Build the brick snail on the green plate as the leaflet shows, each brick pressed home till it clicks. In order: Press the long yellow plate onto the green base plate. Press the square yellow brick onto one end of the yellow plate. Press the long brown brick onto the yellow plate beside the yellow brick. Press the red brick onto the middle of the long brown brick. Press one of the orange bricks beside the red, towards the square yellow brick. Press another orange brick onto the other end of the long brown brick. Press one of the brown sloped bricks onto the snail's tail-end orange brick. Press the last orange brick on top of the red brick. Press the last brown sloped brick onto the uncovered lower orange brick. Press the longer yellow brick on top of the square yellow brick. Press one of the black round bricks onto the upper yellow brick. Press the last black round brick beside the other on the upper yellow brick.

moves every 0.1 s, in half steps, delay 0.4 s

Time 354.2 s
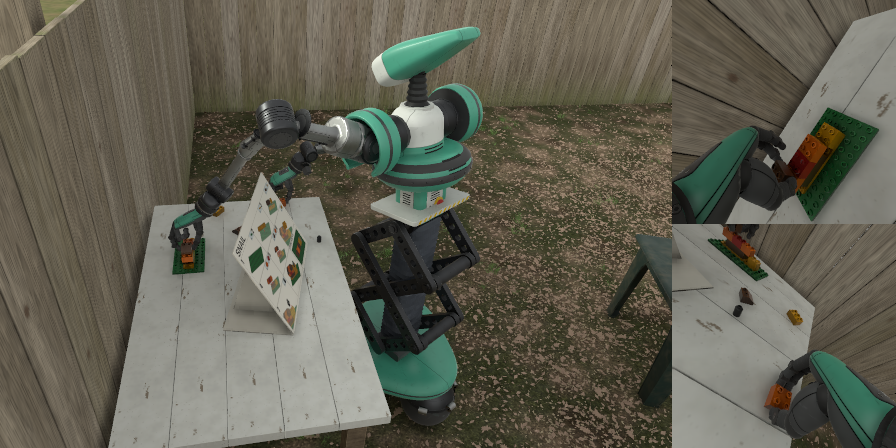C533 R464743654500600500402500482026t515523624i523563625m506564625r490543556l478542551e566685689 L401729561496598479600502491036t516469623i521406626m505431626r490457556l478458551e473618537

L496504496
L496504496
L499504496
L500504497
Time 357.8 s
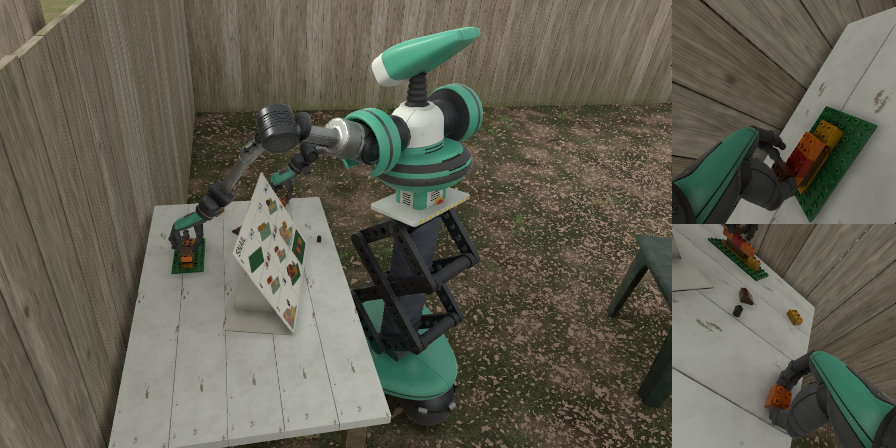C533 R464743654500600500402500482026t515523624i523563625m506564625r490543556l478542551e566685689 L400731560494598479599504488036t516470623i521406626m505431626r490457556l478458551e473620536

hold
hold
L500504500
hold
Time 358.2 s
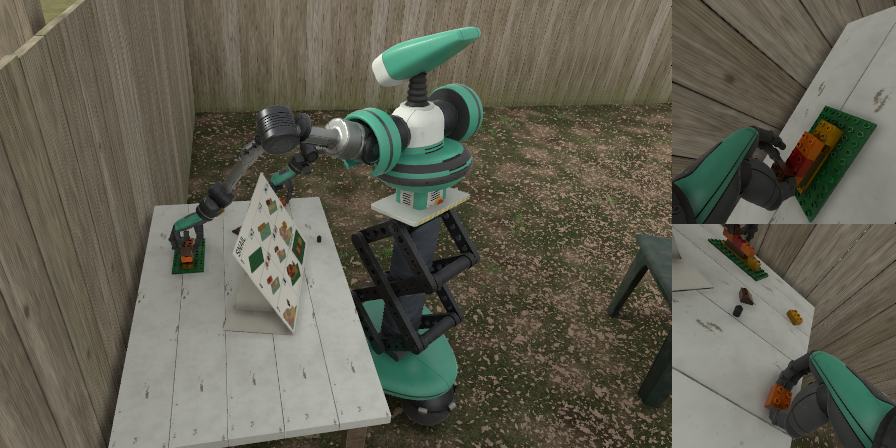C533 R464743654500600500402500482026t515523624i523563625m506564625r490543556l478542551e566685689 L400731560494598479599504488036t516470623i521406626m505431626r490457556l478458551e473620536

hold
L500506500503500500500
L501508499507500501500
L501508499507500501500
L501508499506500500500
L501510499504500499500
L501510499504500499500
hold
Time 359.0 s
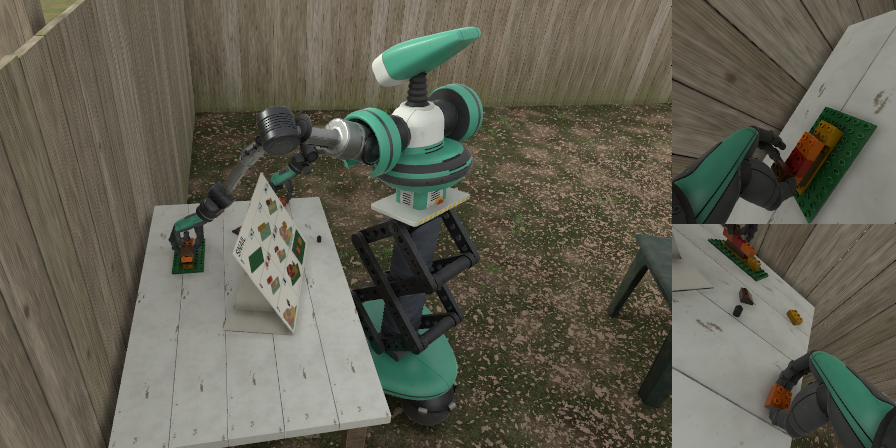C533 R464743654500600500402500482026t515523624i523563625m506564625r490543556l478542551e566685689 L400731560492598482599506489036t516470623i521406626m505431626r490457556l478458551e473621534

L501510499
hold
hold
L500510500
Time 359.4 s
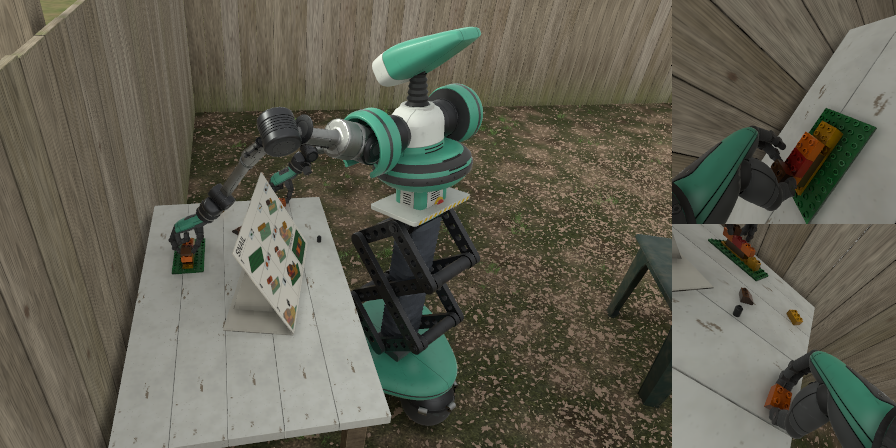C533 R464743654500600500402500482026t515523624i523563625m506564625r490543556l478542551e566685689 L400732560492599485599506489036t515469623i521406626m505431626r490457556l478458551e473621534

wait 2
L501508499t499487496m500513496
L501504499t499500500m500501500
L500502500t500501500i500499500m500499500
L500500500t500502500i500498500m500499500
L500494500t500502500i500497500m500499500
L500486500t500502500i500497500m500498500
L500476500t500502500i500499500
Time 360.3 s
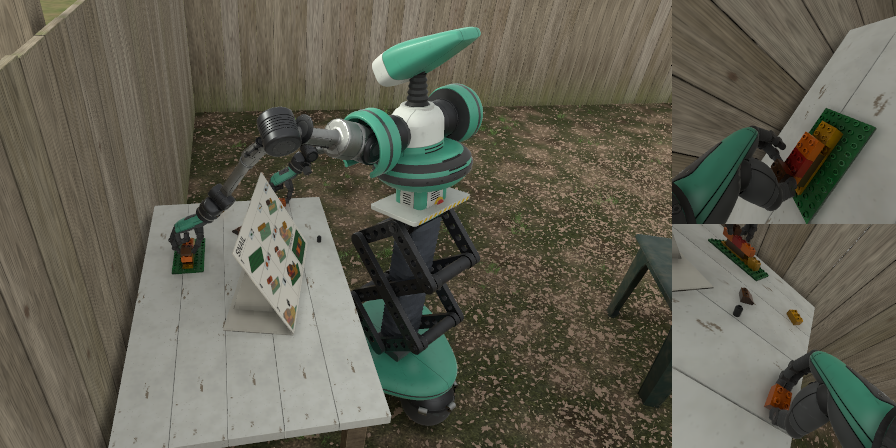C533 R464743654500600500402500482026t515523624i523563625m506564625r490543556l478542551e566685689 L400732560493599485599506489039t515471623i521406626m505429626r490457556l478458551e473621534

L500468500t500501500i500502500
L499462499503494500500t500505500i501503500m500497499r500502502l500501502e507462518
L497458497507486499500t500510501i502503500m501494499r500501504l500501503e507458524
L496464496511480494500t500510501i502502500r500502507l501502506e506464523
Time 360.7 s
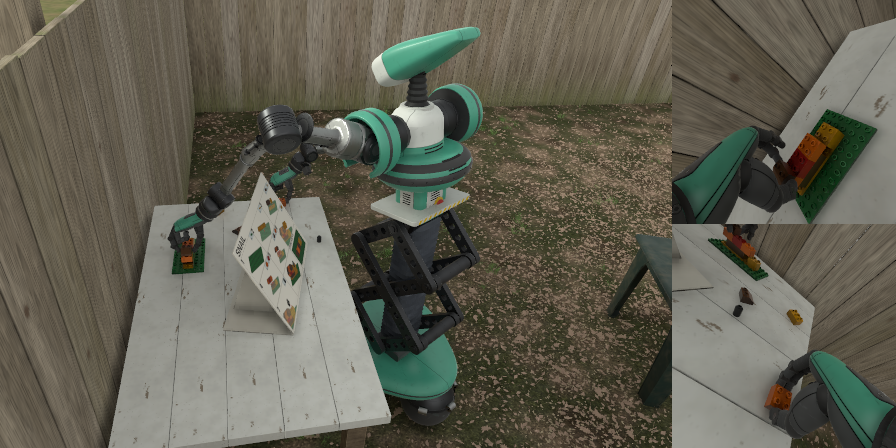C533 R464743654500600500402500482026t515523624i523563625m506564625r490543556l478542551e566685689 L400729560493599485599505489044t516473623i521403626m505427626r490457556l478458551e474618535

L494472494514476494500t500508501i502503500l501501504e504472521
L494482494516474496500i501503499r500500504l500500503
L494490494513476496500i501504500r500500502l500500502
L496494496511482497500i500504500r500500502
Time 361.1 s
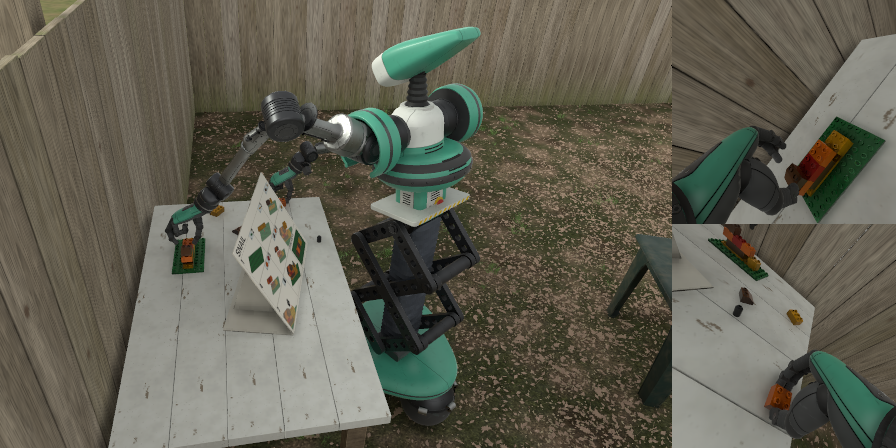C533 R464743654500600500402500482026t515523624i523563625m506564625r490543556l478542551e566685689 L400721560496599489600504498053t515481624i522407626m506421625r490458560l478460554e476610538

L499498496507486499500i500504500
L500500497i500504500r500501502l501500501
Li500504500
Li500505500
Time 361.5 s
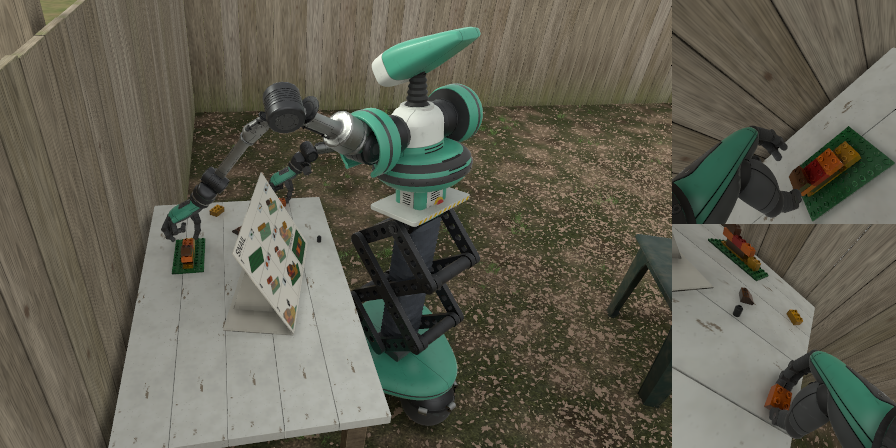C533 R464743654500600500402500482026t515523624i523563625m506564625r490543556l478542551e566685689 L399718559500600498599501514055t515485625i524411626m506420625r490459564l478460558e476608541

Li500505500l500501501
hold
Lt499503501i499498501m500505498
Lt499511501i497489501m499518489
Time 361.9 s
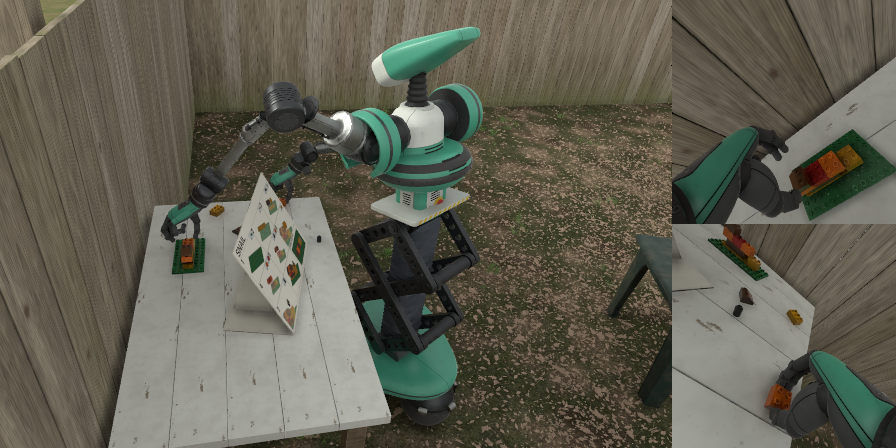C533 R464743654500600500402500482026t515523624i523563625m506564625r490543556l478542551e566685689 L399718559500600500598500518052t515485625i523416626m506420625r490460566l479460559e476608541

Lt500520500i495482500m499531471
Lt500522498i494481498m500530458
Lt501517497i495486497m501516464
Lm501505479
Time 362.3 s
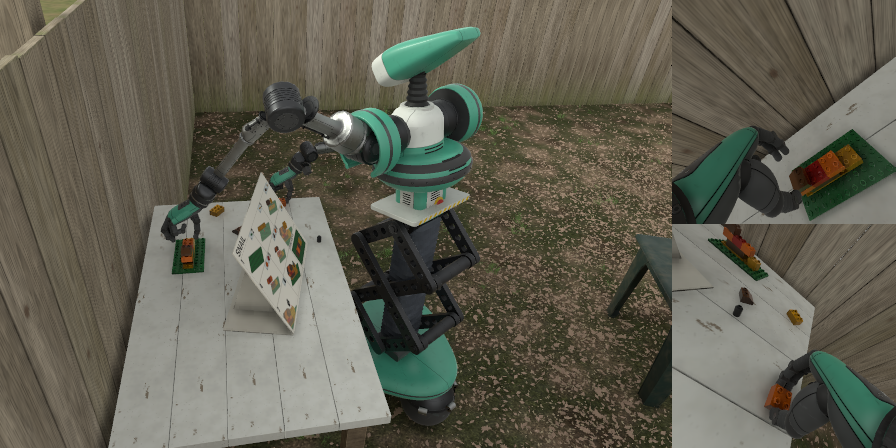C533 R464743654500600500402500482026t515523624i523563625m506564625r490543556l478542551e566685689 L399718559500600500598500517053t515489625i522415626m506427622r490460566l479461560e476608541

Lt500503499i498498499m501501492
Lm500501496
hold
Lm500500499
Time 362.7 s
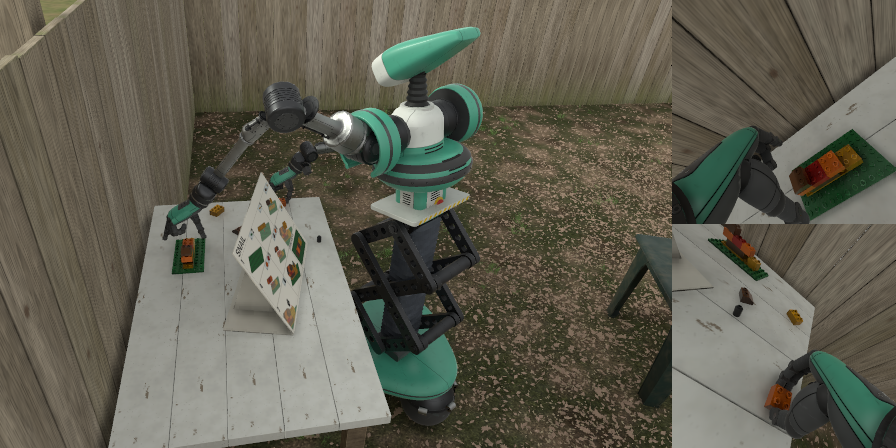C533 R464743654500600500402500482026t515523624i523563625m506564625r490543556l478542551e566685689 L399718559500600500598500517071t515511623i516396624m506456578r490460566l479461560e476608541

Lt500493502i500502501
Lt500487501i500508501
Lt500485500i500512501
Lt500488497i500512497
Lt500490491i500511491
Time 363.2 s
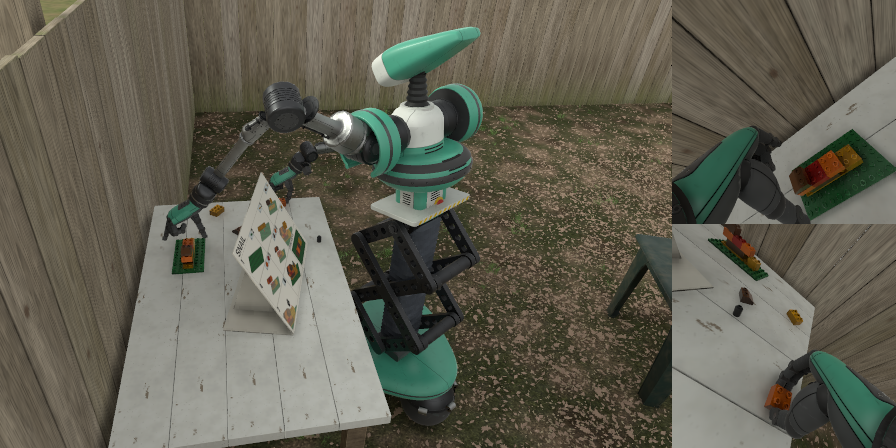C533 R464743654500600500402500482026t515523624i523563625m506564625r490543556l478542551e566685689 L399718559500600500598500517070t515511623i515397625m506457574r490460566l479461560e476608541

Lt500488483i500512484
Lt501491486i501511486
Lt501490491i502510491
Lt501489497i502510497
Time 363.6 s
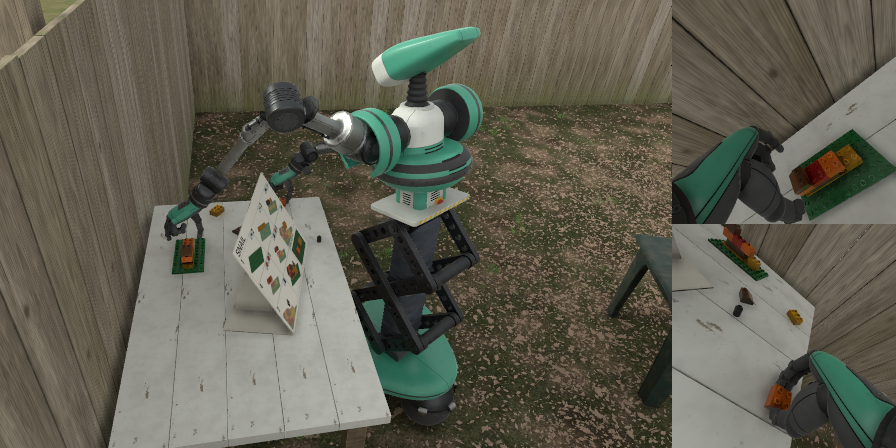C533 R464743654500600500402500482026t515523624i523563625m506564625r490543556l478542551e566685689 L399718559500600500598500517044t515493621i515413622m506457574r490460566l479461560e476608541

Lt501490499i501509499
Lt501490499i501512500
Li500505500
Li500505500
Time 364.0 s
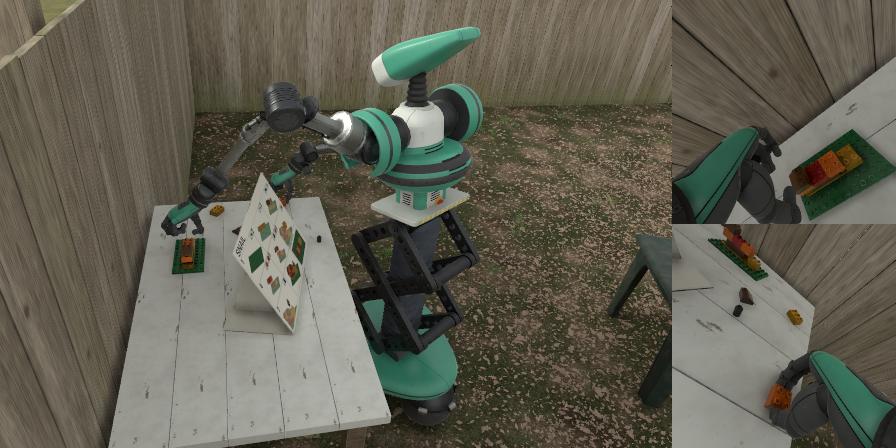C533 R464743654500600500402500482026t515523624i523563625m506564625r490543556l478542551e566685689 L399718559500600500598500517024t517480607i517427608m506457574r490460566l479461560e476608541

Lt500495500i500503500
Lt500503499i501505498m500500499
Lt500503500i500502500m500499500
Lt500498500m500499500
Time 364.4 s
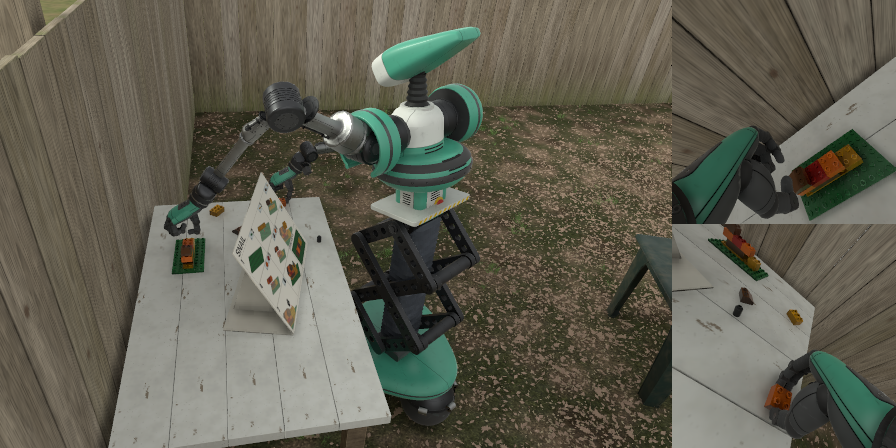C533 R464743654500600500402500482026t515523624i523563625m506564625r490543556l478542551e566685689 L399718559500600500598500517009t518470606i518436608m506457574r490460566l479461560e476608541

Lt500497501m500500501
Lt500496500
Lt500496498i501505498m500500499r500500499l500500499
Lt500499500i500500499m499500500r499500500l501500500
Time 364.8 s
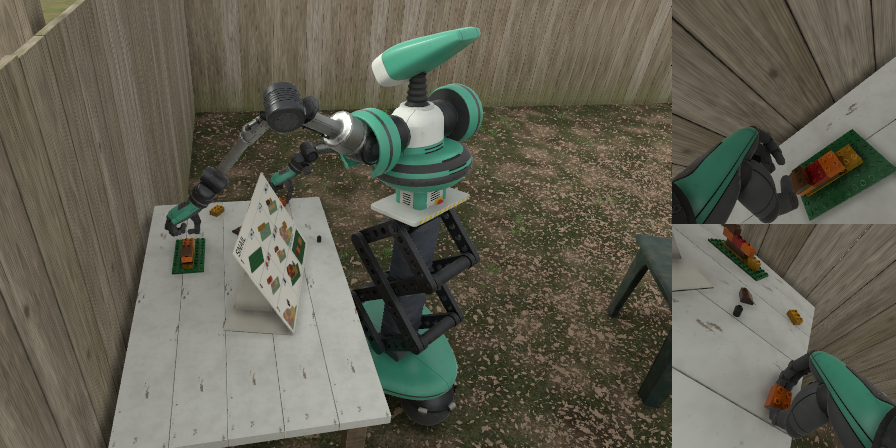C533 R464743654500600500402500482026t515523624i523563625m506564625r490543556l478542551e566685689 L399718559500600500598500517008t518471606i518439608m506456574r490460566l479461560e476608541

L500504500i500499500m499500500
L501508499m500500501r500500501l500500501
L500514497
L500516497
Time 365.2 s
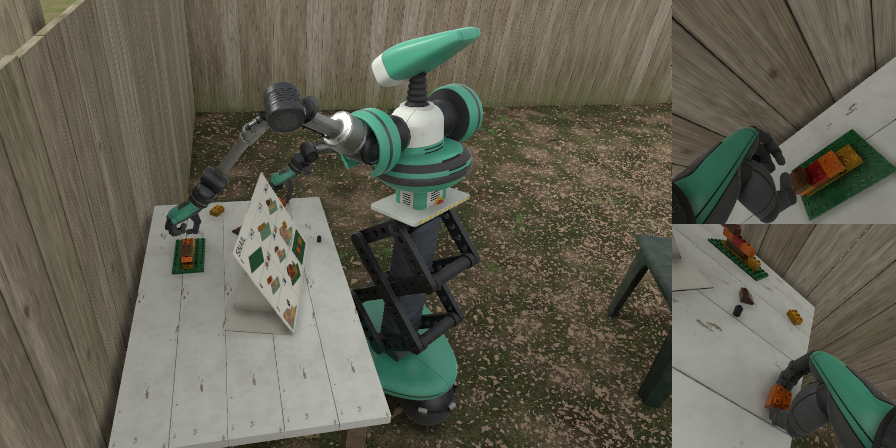C533 R464743654500600500402500482026t515523624i523563625m506564625r490543556l478542551e566685689 L399718559500600500598500517002t518466606i518442607m506456574r490460565l479461559e476608541

L500516497
L501516499
L500514497
L501512499
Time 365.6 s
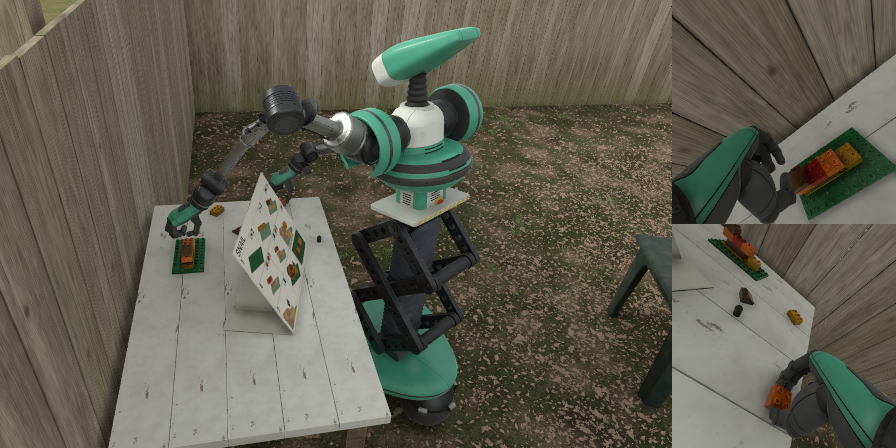C533 R464743654500600500402500482026t515523624i523563625m506564625r490543556l478542551e566685689 L399721558500600500598500517004t518467607i518439608m506456575r490460566l478461560e475610540

L501508499
hold
hold
hold
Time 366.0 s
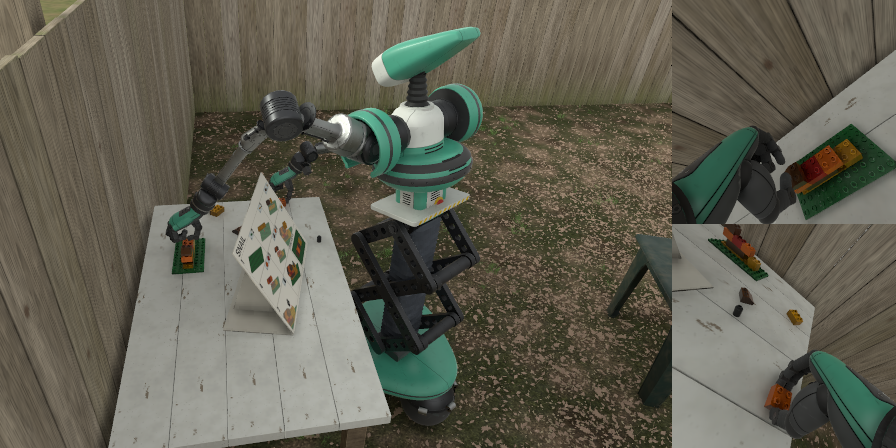C533 R464743654500600500402500482026t515523624i523563625m506564625r490543556l478542551e566685689 L399724558500600500598500518005t518467607i518439608m506456575r490460566l478461560e475613538

hold
L500508500t500498500i500502500
L500518500t500495498i500504498m500500499r500500499l501500499
L500520500t500498500i500502500m500500499
L499514499t500498499i500503499
L500510500t501493496i502508496m500500498r500500498l500499498
